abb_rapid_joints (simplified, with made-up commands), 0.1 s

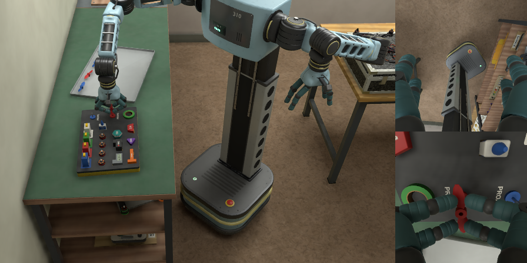R joints 87 44 -113 83 -89 66 -99, 519 -256 905, 0 0 -100, 75 -66 0, 6, tips 19 -11 109, 19 11 109, -19 11 108, -19 -11 109. L joints 98 118 -68 135 -71 113 -17, 235 422 1173, 0 0 -100, 80 -60 0, 112, tips 19 66 131, 19 -66 131, -19 -66 131, -19 66 131. Torso joints 785. Base. Camera 1289 816 2046, -56 -45 -70, -65 76 3
T_ROB_R: MoveAbsJ [87.2,44.1,-112.6,82.9,-89.2,65.5,-99.2], v10, fine, tool0;
T_ROB_R: g_MoveTo 6.4;
T_ROB_R: Set_thumb [18.6,-11.1,108.5];
T_ROB_R: Set_index [18.6,11.5,108.7];
T_ROB_R: Set_middle [-18.6,11.0,108.4];
T_ROB_R: Set_ring [-18.6,-11.2,108.8];
T_ROB_L: MoveAbsJ [97.6,118.2,-68.0,135.1,-71.3,112.6,-17.3], v10, fine, tool0;
T_ROB_L: g_MoveTo 111.7;
T_ROB_L: Set_thumb [18.6,66.1,131.0];
T_ROB_L: Set_index [18.6,-66.1,131.0];
T_ROB_L: Set_middle [-18.6,-66.1,131.0];
T_ROB_L: Set_ring [-18.6,66.1,131.0];
Set_torso [784.5];
Set_base [0.0,0.0,0.0];

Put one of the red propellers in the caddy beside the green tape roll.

T_ROB_R: MoveAbsJ [87.2,44.5,-112.6,83.2,-89.4,65.4,-99.3], v20, fine, tool0;
T_ROB_R: g_MoveTo 5.8;
T_ROB_R: Set_thumb [18.6,-10.8,108.2];
T_ROB_R: Set_index [18.6,10.8,108.3];
T_ROB_R: Set_middle [-18.6,10.4,107.8];
T_ROB_R: Set_ring [-18.6,-10.4,108.2];
